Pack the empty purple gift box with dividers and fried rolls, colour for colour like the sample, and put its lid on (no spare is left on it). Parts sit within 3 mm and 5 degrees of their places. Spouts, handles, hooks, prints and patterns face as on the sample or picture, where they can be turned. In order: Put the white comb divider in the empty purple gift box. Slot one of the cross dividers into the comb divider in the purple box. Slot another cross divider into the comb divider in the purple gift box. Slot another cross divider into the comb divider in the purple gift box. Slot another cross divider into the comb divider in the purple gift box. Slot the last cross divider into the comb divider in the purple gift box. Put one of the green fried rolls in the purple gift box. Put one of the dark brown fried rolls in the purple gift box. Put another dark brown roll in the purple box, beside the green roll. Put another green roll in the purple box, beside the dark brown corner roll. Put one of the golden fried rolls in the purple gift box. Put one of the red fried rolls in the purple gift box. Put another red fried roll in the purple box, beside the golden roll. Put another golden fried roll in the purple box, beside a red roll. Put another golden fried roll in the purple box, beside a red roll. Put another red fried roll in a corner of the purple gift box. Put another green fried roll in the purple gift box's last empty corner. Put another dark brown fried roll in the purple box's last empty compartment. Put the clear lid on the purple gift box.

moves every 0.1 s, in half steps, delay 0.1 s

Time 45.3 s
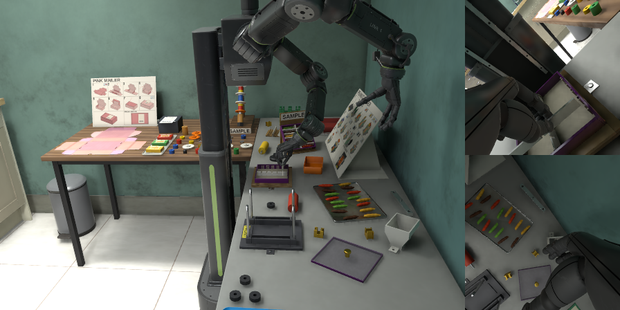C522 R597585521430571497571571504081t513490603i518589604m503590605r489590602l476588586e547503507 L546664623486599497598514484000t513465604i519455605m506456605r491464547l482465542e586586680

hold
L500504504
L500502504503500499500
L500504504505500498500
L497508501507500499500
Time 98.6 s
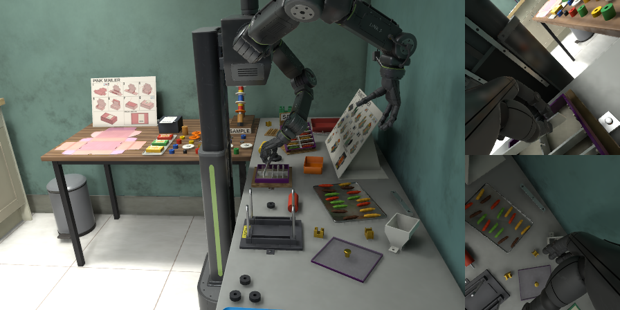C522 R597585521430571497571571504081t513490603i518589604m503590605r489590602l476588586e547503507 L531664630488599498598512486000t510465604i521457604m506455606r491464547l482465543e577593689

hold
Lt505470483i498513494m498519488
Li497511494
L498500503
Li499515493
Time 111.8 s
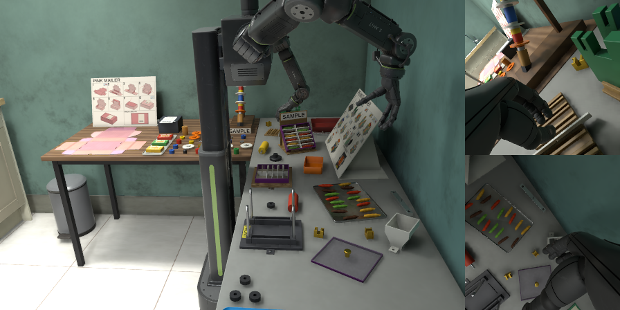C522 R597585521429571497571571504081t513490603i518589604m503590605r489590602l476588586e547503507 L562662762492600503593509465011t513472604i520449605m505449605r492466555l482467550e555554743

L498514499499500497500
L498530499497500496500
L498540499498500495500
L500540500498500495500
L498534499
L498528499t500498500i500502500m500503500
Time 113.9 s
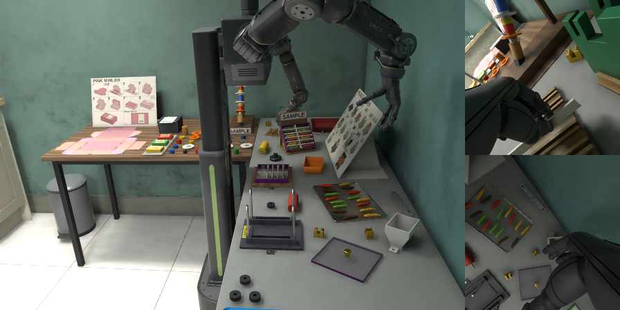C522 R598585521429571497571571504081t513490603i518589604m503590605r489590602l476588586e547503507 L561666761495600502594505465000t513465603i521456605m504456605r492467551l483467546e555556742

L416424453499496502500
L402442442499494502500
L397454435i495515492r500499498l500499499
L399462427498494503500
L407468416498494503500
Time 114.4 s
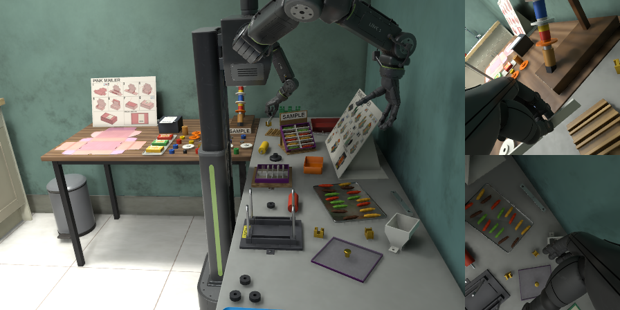C522 R597585521429571497571571504081t513490603i518589604m503590605r489590602l476588586e547503507 L544650752495600502594506468000t513465603i521456605m504456605r492467549l482467544e539541749

L420472402498492503500
L434478392
L451484383498494503500
L467490376498494503500
L478496371498494503500
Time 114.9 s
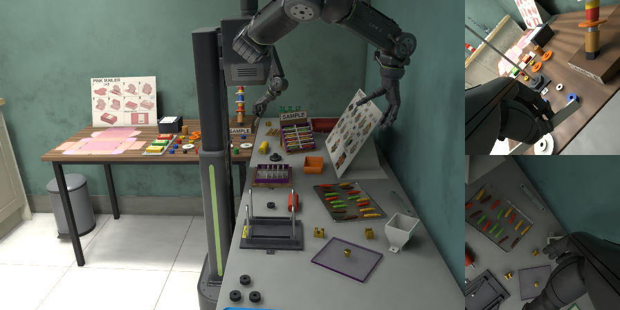C522 R597585521430571497571571504081t513490603i518589604m503590605r489590602l476588586e547503507 L528644731493600501596507471000t513465603i522456604m504456606r492466548l482466544e534538750

L488500370499494502500
L492502372499494502500
L495504371499494502500
L495508371496494503500t505472484m499517489r499499499l500499499
L495510369496494503500e590590438
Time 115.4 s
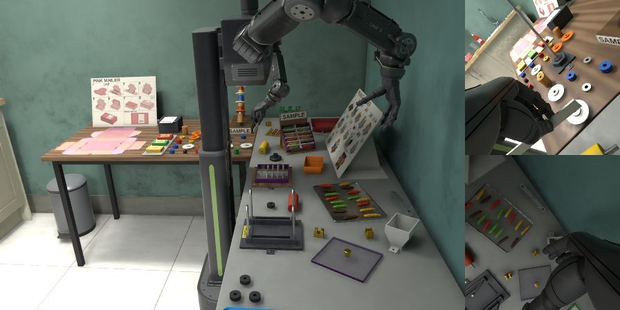C522 R598585521430571497571571504081t513490603i518589604m503590605r489590602l476588586e547503507 L525644702492600501597508476000t513465603i522456604m504456606r492466548l482466544e548552746

L495512369496494503500e590590425
L496512372499494502500e585588414
L498516373499494502500
L498516373499494502500
L499518371496494503500e555574393
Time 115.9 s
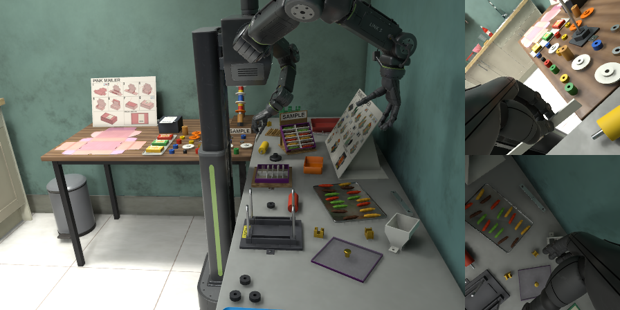C522 R598585521430571497571571504081t513490603i518589604m503590605r489590602l476588586e547503507 L525647671490600500598509480000t513465603i522456604m506456605r491465547l482465543e569576725

L499518371496494503500e553564385
L499518371497494501500e556550376
L500518374499494502500i494516491r500499500e544544376
L499520383
L501526393497496501500
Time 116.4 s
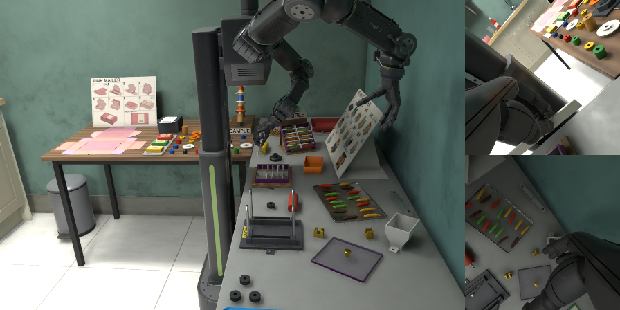C522 R598585521430571497571571504081t513490603i518589604m503590605r489590602l476588586e547503507 L525651643489599499598511484000t513465603i521456605m506456605r491465547l482465543e579588698

L500534410497496501500
L498542430
L498548455
L499548477498498499500
L500534491
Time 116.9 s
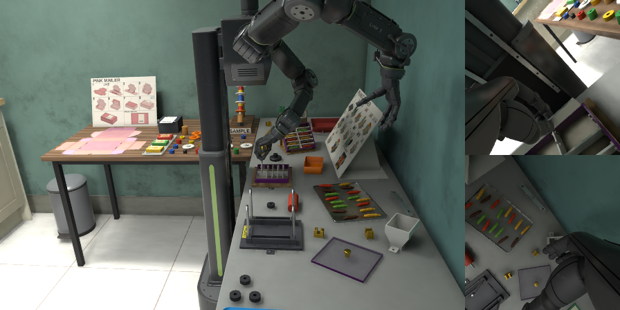C522 R597585521430571497571571504081t513490603i518589604m503590605r489590602l476588586e547503507 L525659626488599499598512486000t513465603i520456605m506456605r491464547l482465543e577594685

hold
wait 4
L498500503
hold
L498500503
L498500503
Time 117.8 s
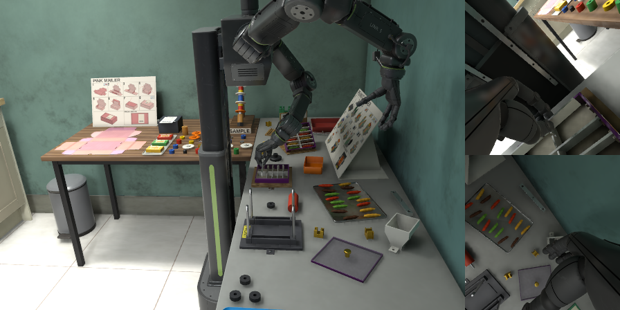C522 R597585521429571497571571504081t513490603i518589604m503590605r489590602l476588586e547503507 L525663625488599498598511486000t513465603i520456605m506456605r491464547l482465543e575595684

hold
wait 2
L499504506495502502500
L497510510492502502500t504473485i496516492
L497512510492502502500
L497512505495502502500
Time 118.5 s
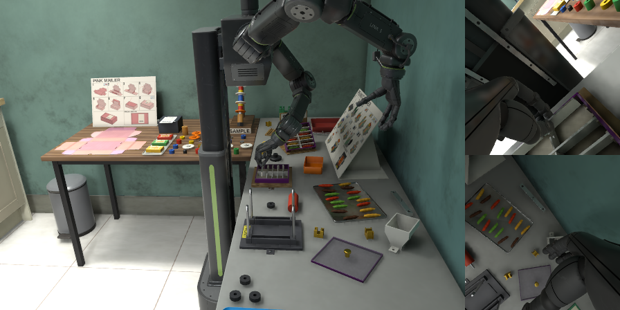C522 R597585521429571497571571504081t513490603i518589604m503590605r489590602l476588586e547503507 L525664626487599495598512485000t514465603i520455605m506456605r491464547l482465543e575595685

L499508506
L499506506
L499504506502500501500
L498506503504500500500
L499508502507500499500
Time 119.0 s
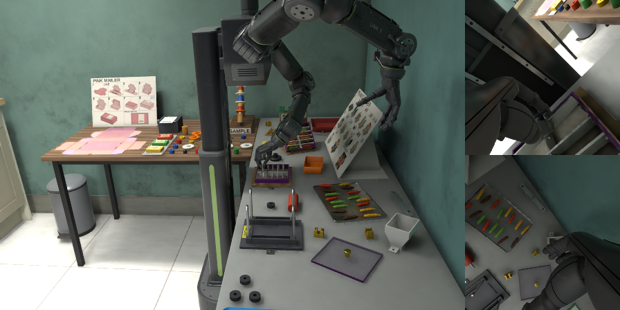C522 R597585521430571497571571504081t513490603i518589604m503590605r489590602l476588586e547503507 L525666627486599494598512484000t514465603i519455605m506457605r491464547l482465543e574596686

L498510499
L498514499505500498500t502473485m498515491
L497514501
L499510502
hold
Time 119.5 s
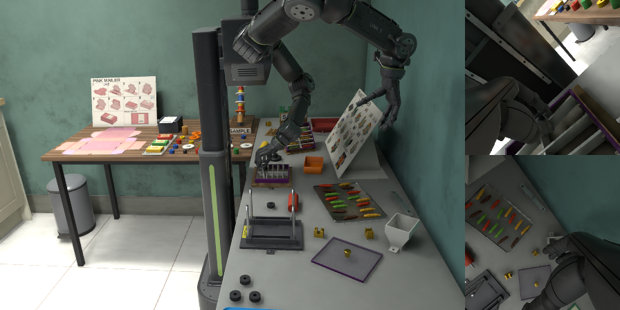C522 R597585521430571497571571504081t513490603i518589604m503590605r489590602l476588586e547503507 L525669627487599498598513485000t514465603i519455605m505457605r491464547l482465543e574597684

L499502502
hold
hold
L499494502
L499488502
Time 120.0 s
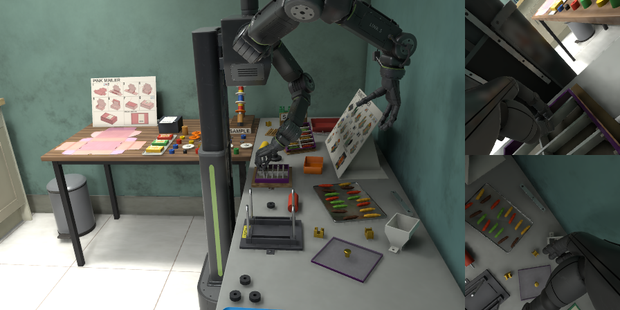C522 R597585521430571497571571504081t513490603i518589604m503590605r489590602l476588586e547503507 L525669627487599498598512485000t514465603i519455605m505457605r491464547l482465543e573597684

L499482502
L499482502
L499482502
L499482502
L499480502
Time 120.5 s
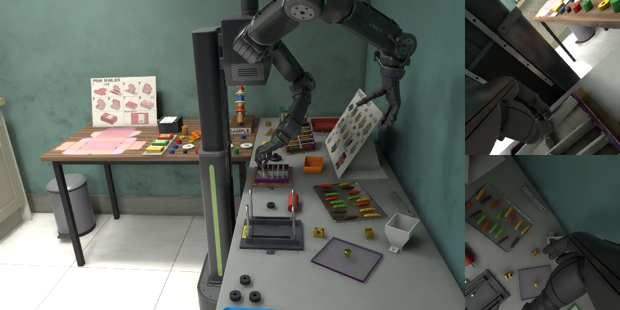C522 R597585521429571497571571504081t513490603i518589604m503590605r489590602l476588586e547503507 L525666627487599498598512485000t514465603i519455605m505457605r491464547l482465543e574596685

L497482501
L499488502t501473485
hold
hold
hold
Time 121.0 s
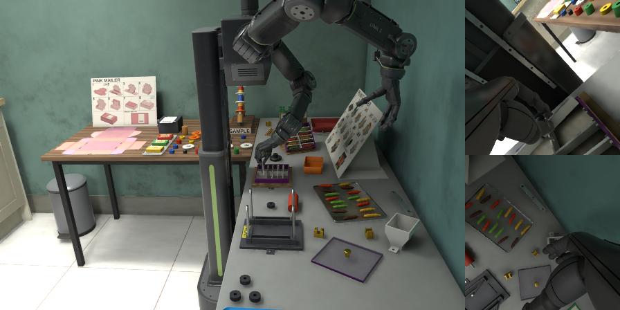C522 R597585521430571497571571504081t513490603i518589604m503590605r489590602l476588586e547503507 L525663627487599498598512485000t513465603i519455605m506457605r491464547l482465543e576595685

L497502498497506501500
L496504495495512502500
L496504495495516502500
L496506495495516502500
hold
L498502499497506501500
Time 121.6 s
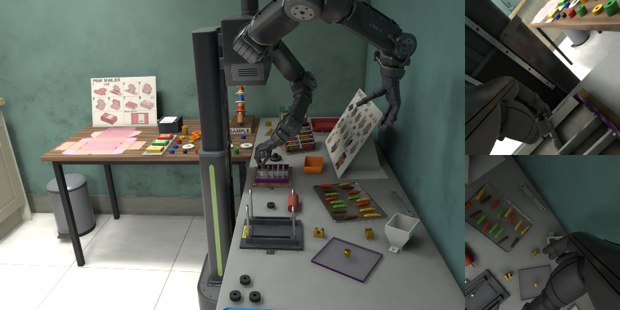C522 R597585521430571497571571504081t513490603i518589604m503590605r489590602l476588586e547503507 L524664625486599496596513476000t513465603i519455605m506457605r491464547l482465543e575596682

hold
hold
hold
L499504506
L499508511t500474485
L499510511
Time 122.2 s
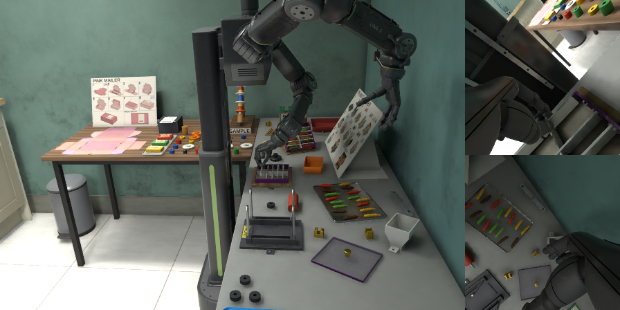C522 R597585521430571497571571504081t513490603i518589604m503590605r489590602l476588586e547503507 L524664625485599496596513474000t513465603i519455605m506457605r491464547l482465543e576596682

L499510506
L500506504
L500504504501500498500
L500504504504500497500
L499504502505500498500
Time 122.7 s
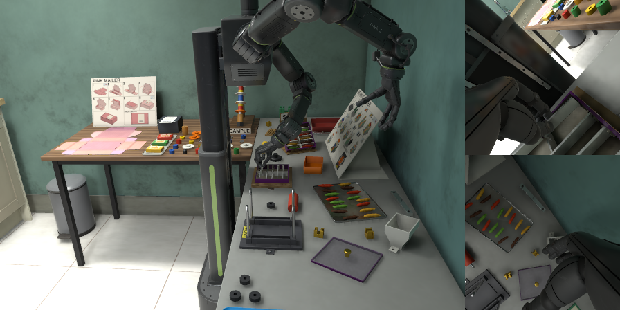C522 R597585521430571497571571504081t513490603i518589604m503590605r489590602l476588586e547503507 L524666627485599496596513474000t512465603i519456605m506457605r491464547l482465543e575596683

L497506501505500498500
L498508499505500498500
L498512499
L500512500
L499510502
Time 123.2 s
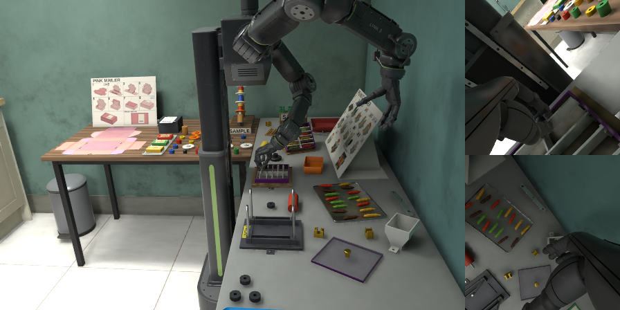C522 R597585521430571497571571504081t513490603i518589604m503590605r489590602l476588586e547503507 L524668627487599500596513475000t512465603i519456605m506457605r491464547l482465543e574597680

hold
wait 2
L499498502
L499490502t502474486m498516490
L499484502
L499480502
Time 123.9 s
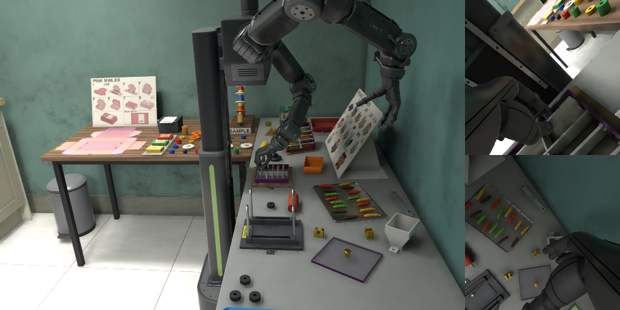C522 R597585521429571497571571504081t513490603i518589604m503590605r489590602l476588586e547503507 L524668626487599500596513475000t512465603i519456605m505457605r491464547l482465543e574597680

L499480502
L499482502
hold
L498494503
hold
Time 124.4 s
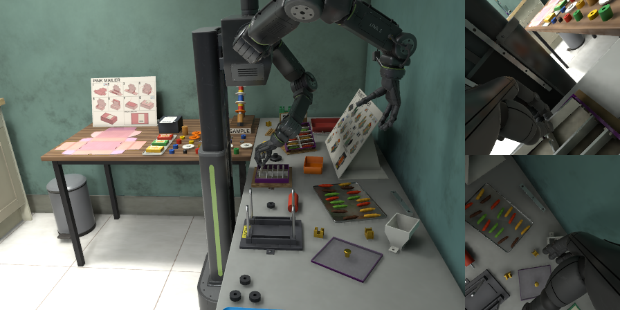C522 R597585521430571497571571504081t513490603i518589604m503590605r489590602l476588586e547503507 L524664626487599500596513475000t512465603i519456605m505457605r491464547l482465543e576596681

hold
hold
L497500501498496503500
L498502499495492504500
L500504500492490507500
L499506502490488506500
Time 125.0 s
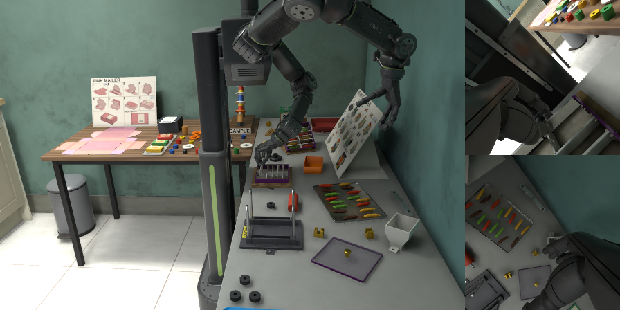C522 R597585521430571497571571504081t513490603i518589604m503590605r489590602l476588586e547503507 L524664626485599499596514476000t512465603i519456605m505457605r491464547l482465543e575596682

L499508502
L499510502
L498508503
L498506503
L499502506
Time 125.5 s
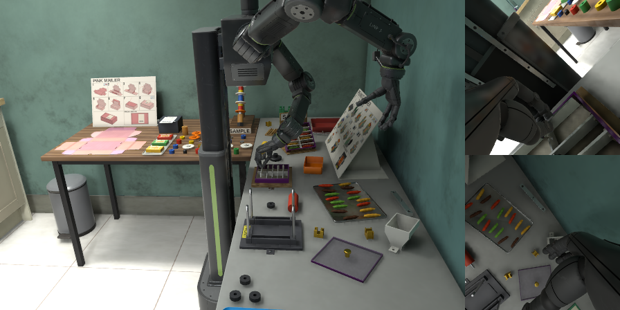C522 R597585521430571497571571504081t513490603i518589604m503590605r489590602l476588586e547503507 L524666626483598494597516481000t512465603i519456605m505457605r491464547l482465543e574596685

L500502504
L498502503504500500500
L498502499507500499500t503474486m498516489
hold
hold
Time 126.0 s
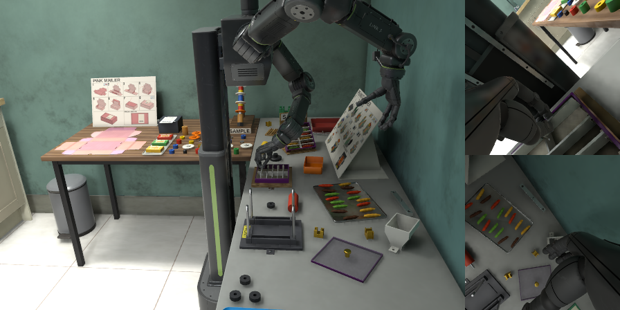C522 R597585521430571497571571504081t513490603i518589604m503590605r489590602l476588586e547503507 L524666627483598496597516481000t512465603i519456605m505457605r491464547l482465543e574596685

hold
hold
L498502503503502499500
L498502503505504496500
hold
hold
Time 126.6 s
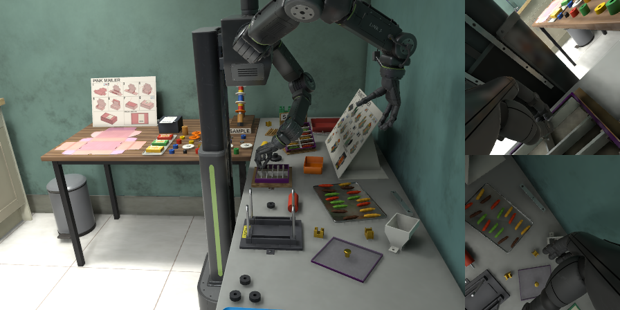C522 R597585521430571497571571504081t513490603i518589604m503590605r489590602l476588586e547503507 L524667627484599499597516481000t513466603i519456605m505457605r491464547l482465543e574597683

hold
hold
L499500502502500501500
L497502501503502502500
L497506501
L497508501
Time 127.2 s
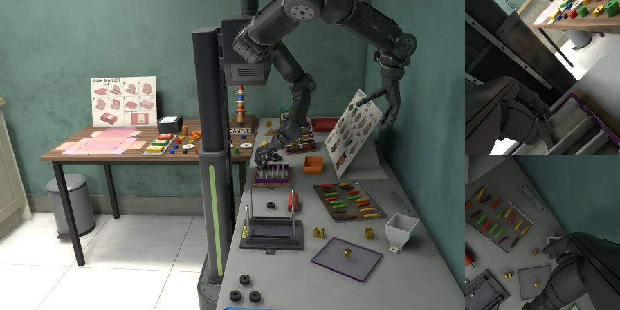C522 R597585521430571497571571504081t513490603i518589604m503590605r489590602l476588586e547503507 L524667627484599501597516480000t513466603i519456605m505457605r491464547l482465543e574597682

L499510502
L499510502
hold
hold
hold
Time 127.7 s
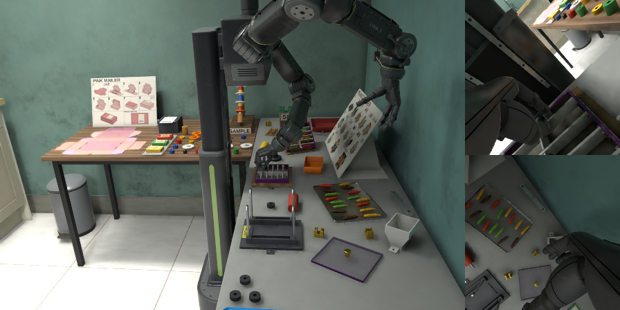C522 R597585521430571497571571504081t513490603i518589604m503590605r489590602l476588586e547503507 L524669627484599501597516479000t513466603i519456605m505457605r491464547l482465543e573597681

L499506502
L499512502t501480491i498512494m498512493
L499512502t500493498i499504499m499504498
Lt500501500i499499500m500499500
Li498498500
Lt500501499i500498499m500498499
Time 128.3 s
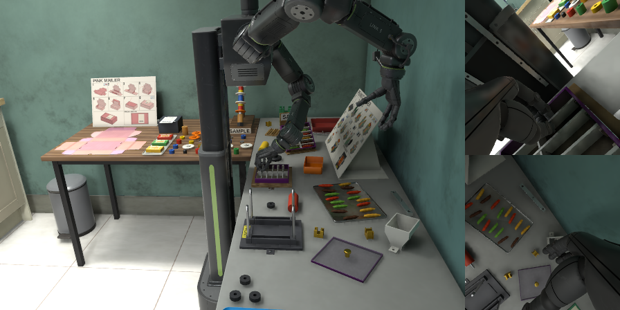C522 R597585521430571497571571504081t513490603i518589604m503590605r489590602l476588586e547503507 L524671627484599501597516480000t513467604i520455605m506456605r491464547l482465543e573598681

Lt500501500i500498500m500498500
Lt500502500i500498500m500497500
Lm500498500
Lt500500499
Lm499499500
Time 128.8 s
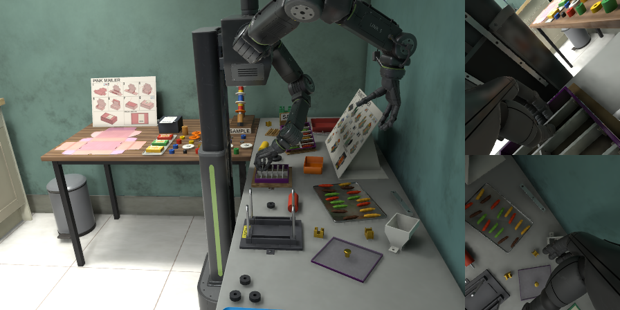C522 R597585521429571497571571504081t513490603i518589604m503590605r489590602l476588586e547503507 L524671627484599501597516480004t513470604i519452605m506453605r491464547l482465543e573598681

Lt500499500
hold
hold
L499486502e511492501
L499470502e516486504
L499444502t500501500m500498500r500501502l500501502e524480511
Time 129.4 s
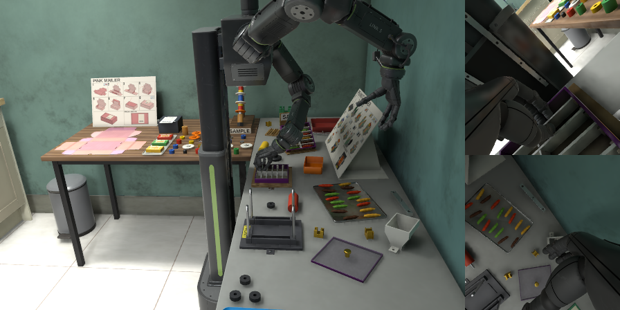C522 R597585521430571497571571504081t513490603i518589604m503590605r489590602l476588586e547503507 L524670627484599501597516479004t513469604i519452605m505452605r491464547l482465543e573598681

L497430501i500499500r500502505l500502504e535470508
L499432502t500502501r500500504l500501503e541466500
L498448503r500500502e534470496
L498470503r500500502l501500501
Ll501500501
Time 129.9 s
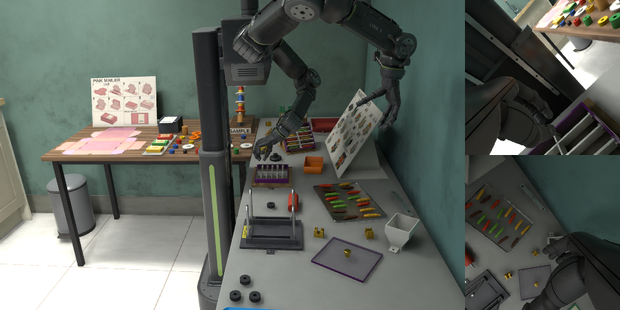C522 R597585521429571497571571504081t513490603i518589604m503590605r489590602l476588586e547503507 L524657627484599501597515479007t513471604i519451605m505450605r491465551l481467546e580592682

L497496501l500500501
Lr500500502l500500501
Ll500500501
L499498502r500500502l500500501
R498488503e502490501 L499490502l500500501e502490501
R498472503e502474501 L499474502l501500501e502474501
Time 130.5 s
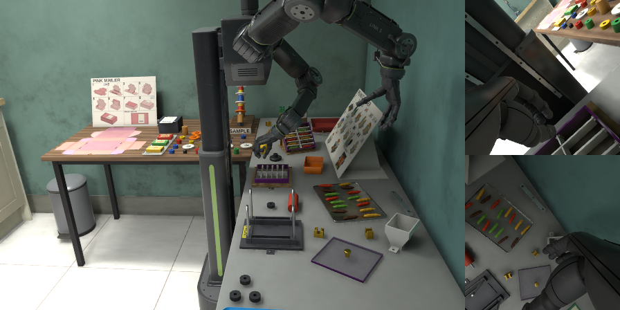C522 R597585521430571497571571504081t513490603i518589604m503590605r489590602l476588586e547503507 L524655627484599501597516479008t513471605i519451605m505450605r492466555l482467548e581591681

R496452503e502458501 L499456502l501500501e502458501
R496440503e500450500 L498442503e503448502
R496438503e500448500 L498440503l500500501e503446502
R499444502e502450501 L497444501e502448501
R499450502e503452502 L497450501e500450500
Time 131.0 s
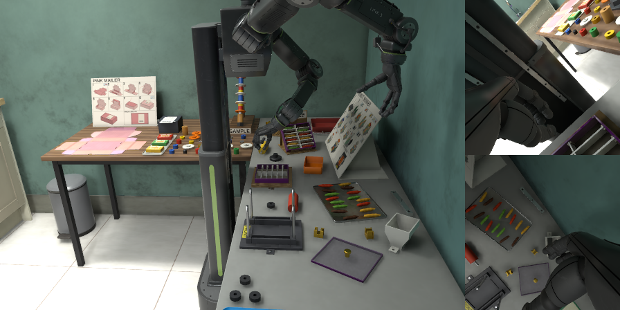C522 R597573521430571497571571504081t513490603i518589604m503590605r489590602l476588586e546492507 L524644627484599501597516480008t513471605i519451605m505450605r492466555l482467550e582580682

R499460502e506454501 L499460502e498452499
R498474503e506468501 L499476502e497466498
hold
hold
hold
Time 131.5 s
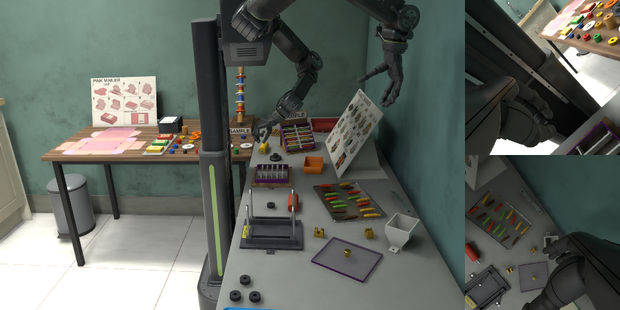C522 R597568521430571497571571504081t513490603i518589604m503590605r489590602l476588586e547486507 L524639627484599501597516479008t513471605i519451605m505450605r492466555l482467550e581574681

hold
Lt500503501i501495502m500502499
Lt499514502i499482503m499510489
Lt500528501i498470501m499515474
Lt500534498i495468497m500509466
Lt500526497i495478496m501502473
Li495489497m501500486
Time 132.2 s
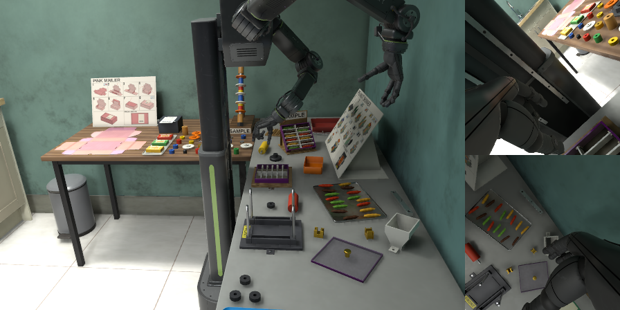C522 R597568521430571497571571504081t513490603i518589604m503590605r489590602l476588586e547486507 L524639627484599501597516479040t513496606i518422607m504465579r492466555l482467550e581574681

hold
Lm500500497
L500500504t500494501i499502501
L511496518499502497500t500488501i500508502m500499498
L523492536501504494500t500485501i500511502
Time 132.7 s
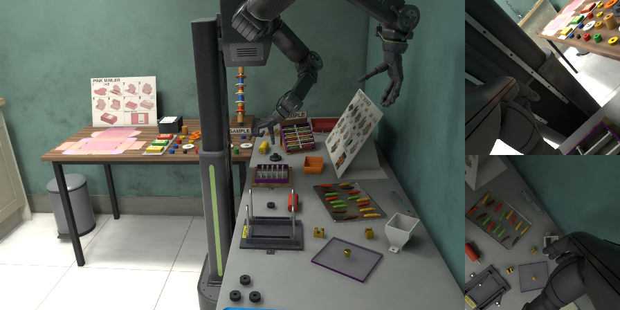C522 R597568521430571497571571504081t513490603i518589604m503590605r489590602l476588586e547486507 L524639627484599501597516479056t513506604i512412604m505464563r492466555l482467550e581573682

L544486561503506490500t500488500i500512501
L560484584504508489500t500489500i500511500
L572480600506510485500t500487500i500510500e542428565
L577480605504512484500t500486500i500510500e542416565
L578478606505512482500i500510500
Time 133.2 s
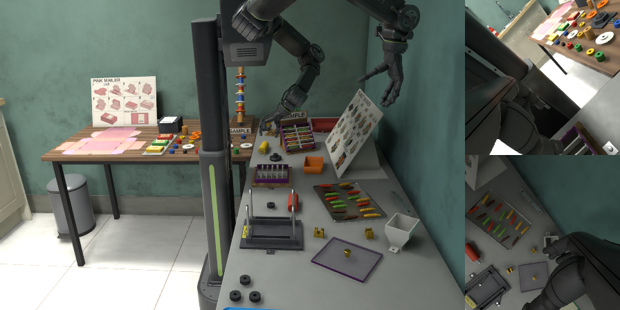C522 R597568521429571497571571504081t513490603i518589604m503590605r489590602l476588586e547486507 L535636640491600503596509475029t512488605i513429606m505463562r492466555l482467550e586566692

L578478606507512483500t500492500i500511500
L578478606507512483500t500497500i500506500
L578478606507512483500t500498500i500507500
L579480609507512483500t501495498i501507498
L579480609507512483500t500499500i500503500
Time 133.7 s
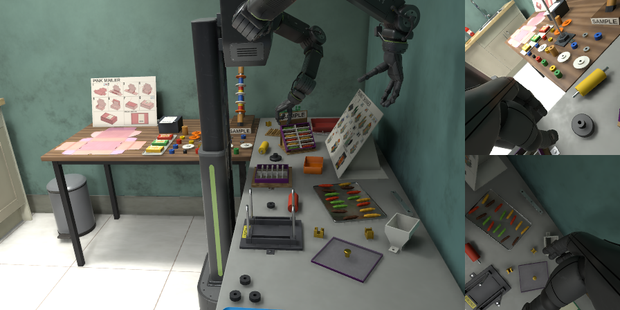C522 R597568521429571497571571504081t513490603i518589604m503590605r489590602l476588586e547486507 L553631663504600507594498467012t513477605i513442606m505464562r492466555l482467550e589549709

L580480607507512483500i500501500
L578478606507512483500e468436565
L578478606507512483500
L580480607507512483500
L578480606507512483500
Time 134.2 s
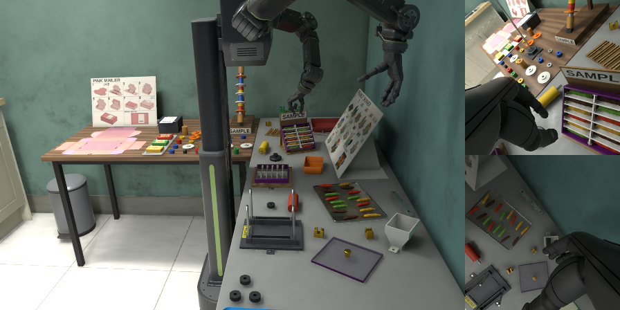C522 R597567521429571497571571504081t513490603i518589604m503590605r489590602l476588586e547486507 L572626686517598510590488459009t513476605i513445606m505464562r492466555l482467550e582535726

L576480602507512483500
L563482588506510485500
L549486569506508490500
L529492542
L514496519
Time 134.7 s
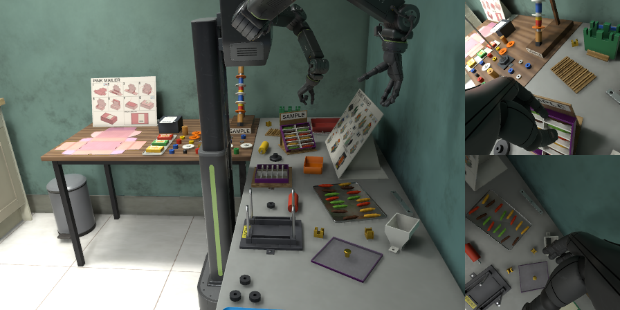C522 R597567522429571497571571504081t513490603i518589604m503590605r489590602l476588586e547486507 L587623707528595512585481451009t513476605i513445606m505464562r492466555l482467550e572527736

L503498506
L499498502501500498500
hold
hold
B500498496
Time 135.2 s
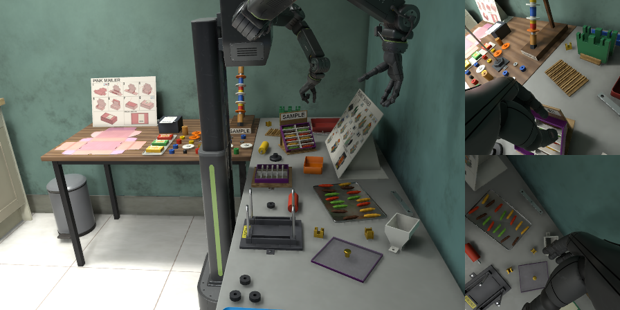C522 R597567521429571497571571504081t513490603i518589604m503590605r489590602l476588586e547486507 L589622709530595513584480450009t513476605i513445606m505464562r492466555l482467550e571526737

B500493488
B500488478
B500482469
B500477461
B500472453
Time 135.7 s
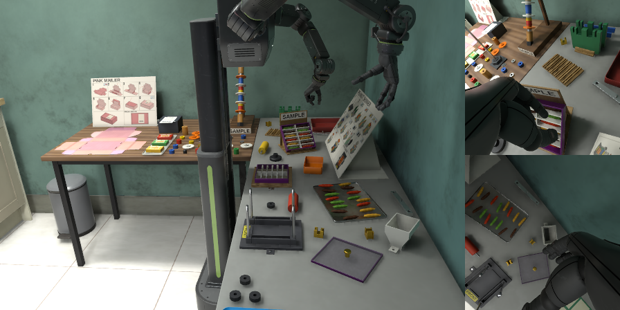C522 R587567507429571503571571497081t513490603i518589604m503590605r489590602l476588586e535486496 L596622695531595510580480443009t513476605i513445606m505464562r492466555l482467550e580526723

R496500495 B499469445
B499465438
B498461432
B498458427
B498456422
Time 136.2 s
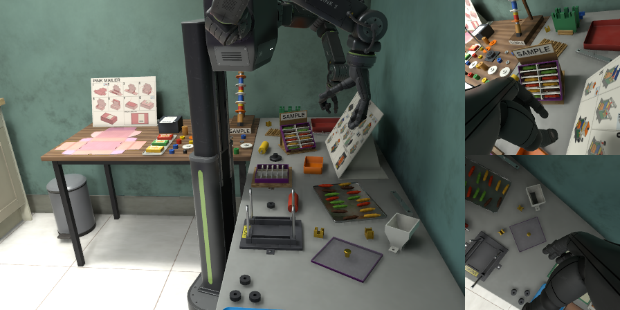C522 R558567476431571517569571483081t513490603i518589604m503590605r489590602l476588586e509486478 L605622658532595503566480428009t513476605i513445606m505464562r492466555l482467550e593526694

B498454419
B497453418
B497452417
B498453417
B498454418
